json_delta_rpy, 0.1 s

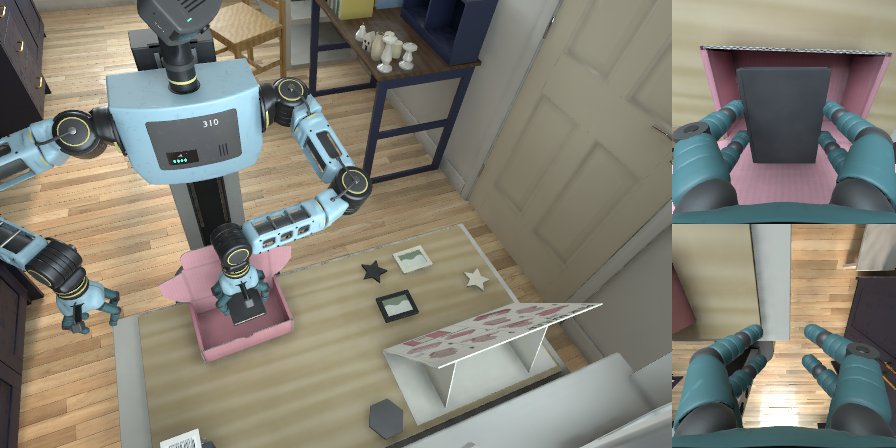R 362 -304 149, 0 0 -100, 0 -100 0, 40, tips 19 -28 131, 19 28 131, -19 28 131, -19 -28 131. L 408 11 139, -1 1 -100, 7 -100 -1, 74, tips 19 45 131, 19 -46 131, -19 -45 131, -19 45 131. Base. Camera 934 -27 1051, -57 29 -77, 36 93 8

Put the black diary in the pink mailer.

{"left": {"position": {"x": 0.7, "y": -0.6, "z": -0.3}, "grip": 0.53}}
